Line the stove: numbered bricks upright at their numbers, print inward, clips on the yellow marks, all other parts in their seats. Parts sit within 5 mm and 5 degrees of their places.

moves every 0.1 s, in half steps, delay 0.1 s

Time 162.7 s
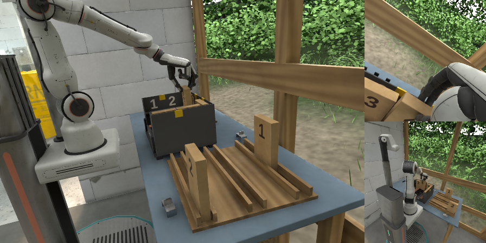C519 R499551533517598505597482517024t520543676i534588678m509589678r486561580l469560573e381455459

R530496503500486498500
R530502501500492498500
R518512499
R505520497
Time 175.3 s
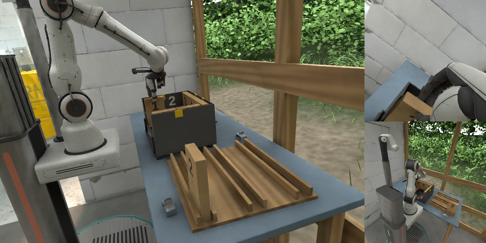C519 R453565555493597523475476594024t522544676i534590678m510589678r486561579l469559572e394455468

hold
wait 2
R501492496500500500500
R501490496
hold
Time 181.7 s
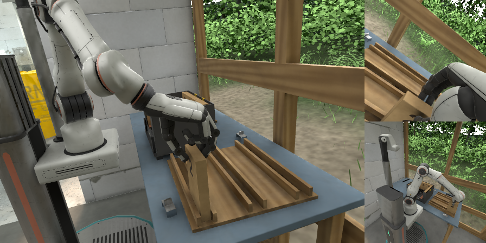C519 R499568385515599504596484521031t521540676i534593678m509592678r486557594l470555585e404459443

Rt500504500i500495500m500501500
Rt500504500i499500500
Rt500504499i499497499m500498499
Rt502516495i498490497m500491497r500500496l500501497
Rt503528490i498483495m499485494l501500496
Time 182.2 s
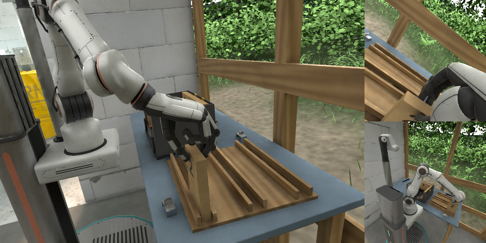C519 R499568385515599504596484521027t521543676i534591678m509592678r486557594l470555585e404459443

Rt503531488i498482494m499485494r500500496l501501496
Rt503532488i498482494m499485494r500500496l501501496
Rt503531489r500500496
Ri497482494r500501496l500501497
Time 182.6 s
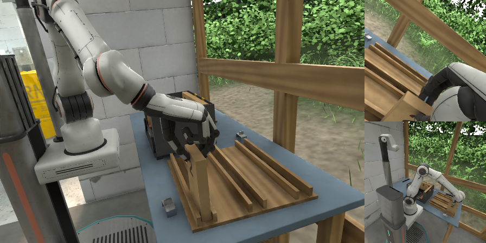C519 R499568385515599504596484521024t521545676i534590678m509590677r486557588l470557579e404459443

Rr500501496l500501497
R498496502
R498484502r500501496l500501497
R500470502
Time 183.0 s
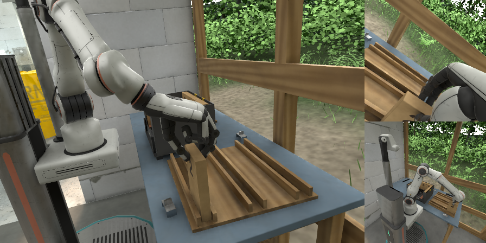C519 R499568385515599504597485521024t521545676i534590678m509590677r486558584l470558576e404459443

R500450500
R499434506r499502498l500501498
R496408538
R494396574500498498500
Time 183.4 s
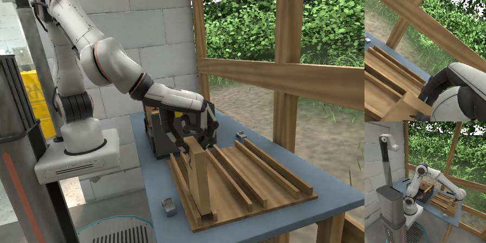C519 R499559386515599504597485521024t521544676i534589678m509590677r486560580l469559573e400457449

R491392594500484498500
R488402597502468500500
R488408597502460498500
R487412603504456499500
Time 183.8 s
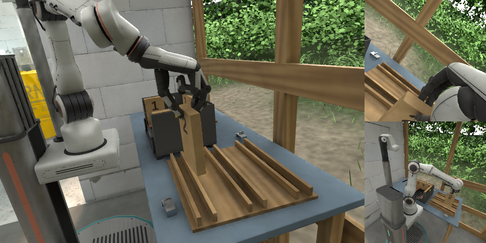C519 R497538406515599505592484536024t521544676i534589678m509590677r486560580l469560572e391455462

R484420609504452499500
R483426615504448499500
R481434618506446499500
R479442618506446499500
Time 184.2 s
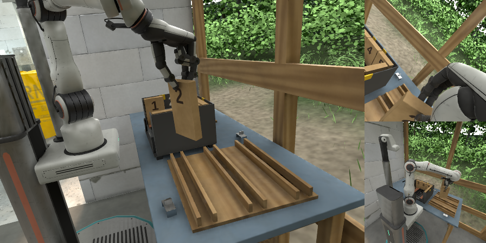C519 R494522431514598511573483566024t521544676i534589678m509590677r486560580l469560572e386455466

R477450620506446499500
R476458626508444501500
R475468628508444501500
R473476627508446501500
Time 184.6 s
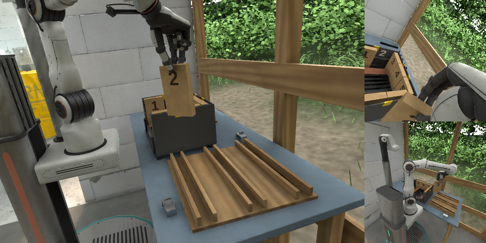C519 R489514458508598517541481589024t521544676i534589678m509590677r486560580l469559572e385455466

R471484629508448501500
R471494629508450501500
R475506630508450501500
R479516628508452501500
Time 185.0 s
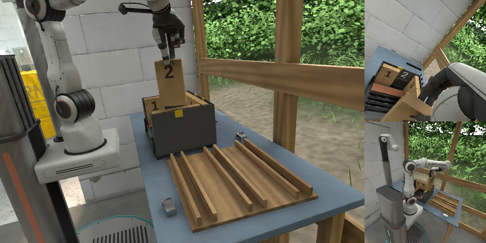C519 R482513486501598520504480598024t521544676i534589678m509590677r486560580l469559572e386455465

R486526625508460501500
R490538624508466501500
R495550621506480501500
R501558618
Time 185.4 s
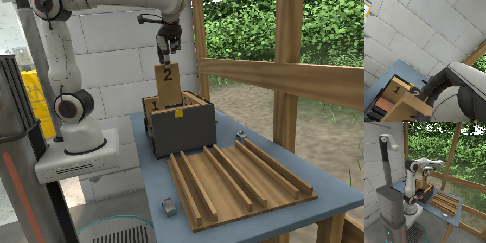C519 R479521514494598521476478595024t521544676i534589678m509590677r486560580l469559572e395455465

R504564612506500499500
R509570607
R512574601
R515576596
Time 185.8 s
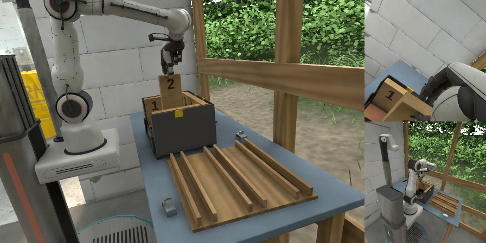C519 R481537538492598521475478594024t521544676i534589678m509590677r486560580l469559572e404457470

R513558571
R509536542
R503510519
hold
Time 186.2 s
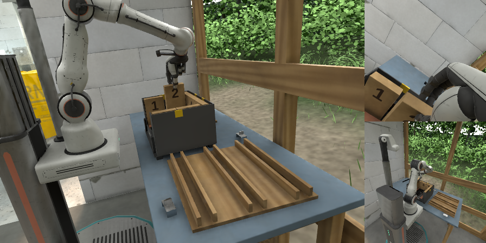C519 R483550552493597521475477594024t521544676i534589678m509590677r486560580l469559572e411459474

hold
hold
R501494496
hold
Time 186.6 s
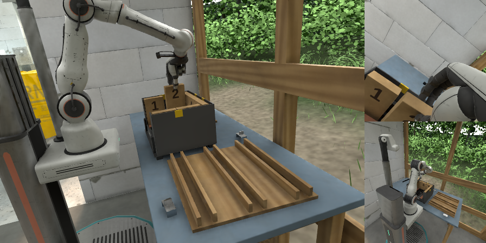C519 R484550553494597523475477594024t521544676i534589678m509590677r486560580l469559572e411458474

R499492494
R499492494502500500500
hold
hold
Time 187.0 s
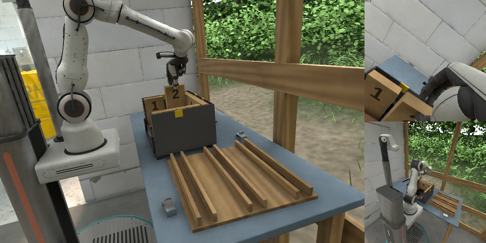C519 R484550552494597523475476594024t521544676i534589678m509590677r486560580l469559572e411459474

hold
R495490517500502500500
R490492539500504500500
R487498544
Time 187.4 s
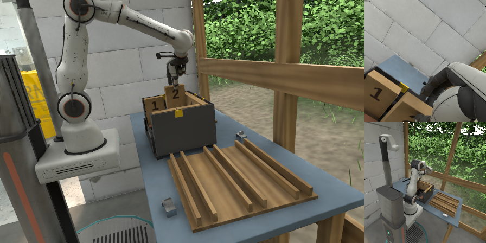C519 R483550555494597522476477594024t521544676i534589678m509590677r486560580l469559572e411459475

R484508534500502498500
R487522516
R489530502
R493530495
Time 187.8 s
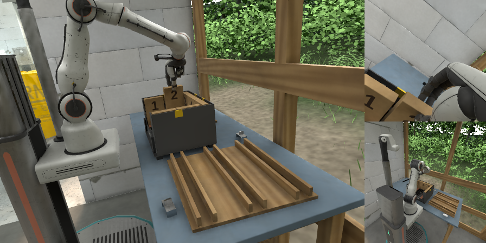C519 R481555562494597521477478595024t521544676i534589678m509590677r486560580l469559572e412459476

R495524495
R496516499
R495510503
R496508501
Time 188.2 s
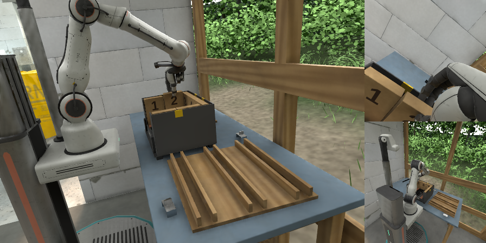C519 R480562562494597522477477595024t521544676i534589678m509590677r486560580l469559572e414460477

R499506496
R501500494
hold
hold
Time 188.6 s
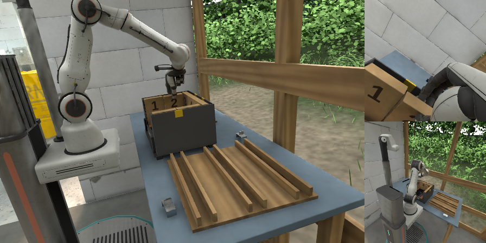C519 R480565562494597522477477595024t521544676i534589678m509590677r486560580l469559572e414460478

hold
hold
hold
R496488497
hold
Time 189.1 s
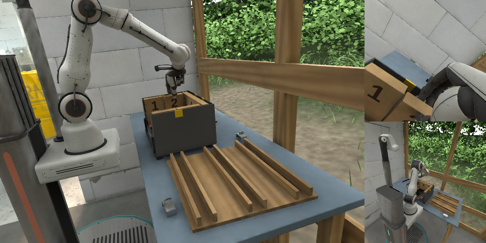C519 R480565562495597522477477595024t521544676i534589678m509590677r486560580l469559572e414460478

hold
hold
R499496496t503525492i498487496m500489495r500501499
Rt501508498i499496499m500496499r500501500
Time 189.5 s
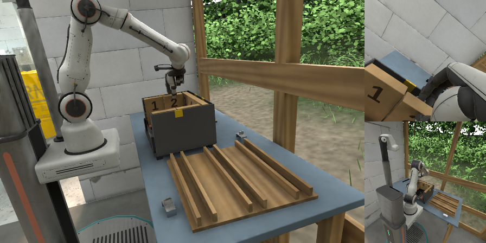C519 R480565562495597522477477595024t521544676i534589678m509590677r486560580l469560572e414460478

R499492496t500499500i500501500m500501500r500499500
R499492496t500499500i500501500r500499500
R498488498t500499500i500502500m500502500
R498486500t500499500i500502500m500502500
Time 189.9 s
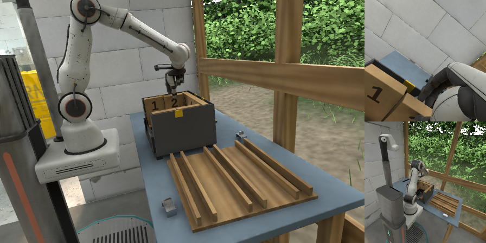C519 R480563562495597522477477595029t520541677i534591678m509592678r486560580l469559572e414460478

R495482505t500497500i500504500m500504500
R495478507i500503500m500502500
R495468503i500501500r500500502l500499502
R503462507500502500500t501499500r500497504l501498505
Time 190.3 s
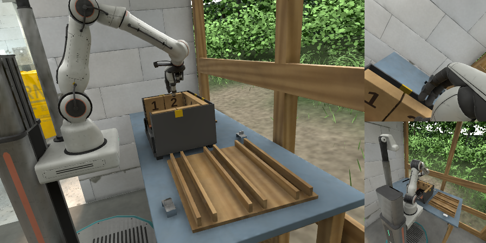C519 R479559564495597522477477595035t520539677i534595678m509595678r486560580l469559572e412459477

R526464539496520501500r500498508l500498504
R549472575493540505500i500501500r500499506l501498507
R558480594493552505500i500501500m500501500r500500504l500499505
R560490595493556505500r500500503l500500504
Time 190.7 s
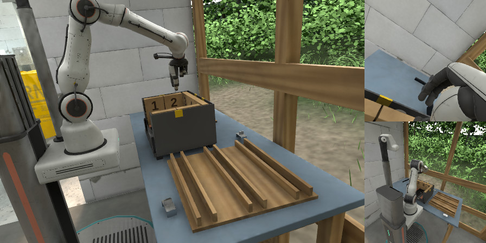C519 R488553577496598518502482598035t521538677i534595678m509595678r486557588l469556580e413460481

R561500585495554503500r500500503l501500502
R567512574497554504500r500500503l501500502
R572526556497552504500r500500503l501500502
R576540543497552504500r500500503l500500502
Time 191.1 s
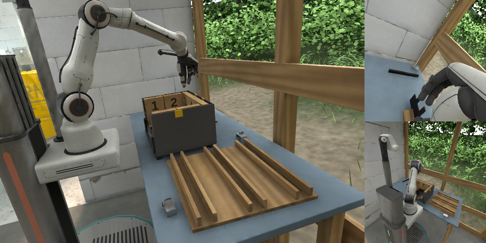C519 R503556593496599514541489590036t521538677i534595678m509595678r486557592l469556583e420465490

R578552529499550504500l501499501
R580560517500548502500l501499501
R570556507500542502500
R555546501502532500500
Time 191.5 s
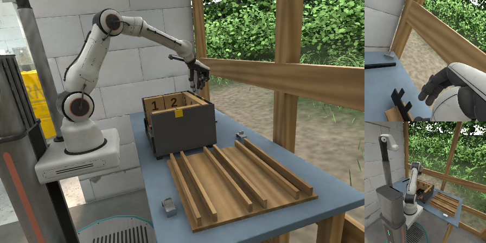C519 R520568598496599513570494571036t521538677i534595678m509595678r486557594l470555585e428473499

R533530497500520498500
R513512496
hold
R499498496500500498500
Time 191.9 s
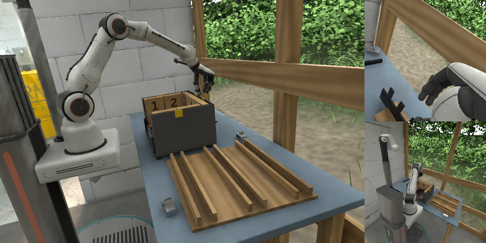C519 R525572598497599514576493565036t521538677i534595678m509595678r486557594l470555585e430475501

hold
hold
B500504500
B500511500
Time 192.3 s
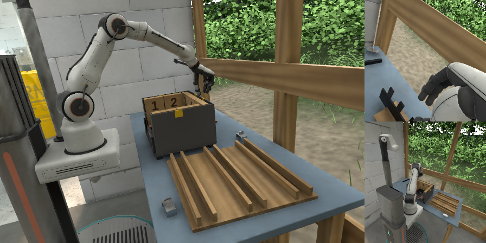C519 R525572598497599514576493565036t521538677i534595678m509595678r486557594l470555585e430475501

B500522500
B500532500
R498500502 B500542500
B500549500
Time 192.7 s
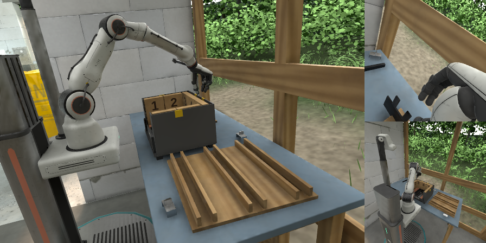C519 R521572611497599514576493565036t521538677i534595678m509595678r486557594l470555585e427475514

B500556499
B499560499
B499564500
B500567500
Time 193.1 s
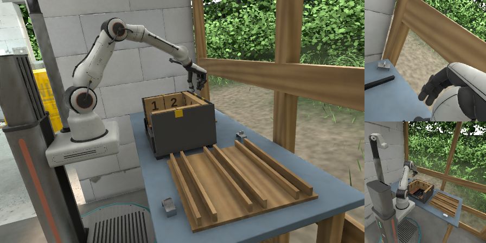C519 R514572636497599514576493564036t521538677i534595678m509595678r486557594l470555585e420475539

B500568500
B500566499
B500563499
B500559500
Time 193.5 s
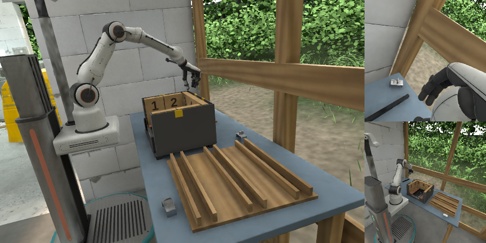C519 R507572664497599514576493564036t521538677i534595678m509595678r486557594l470555585e412475567

B499552500
B499546500
B500537500
B500528500
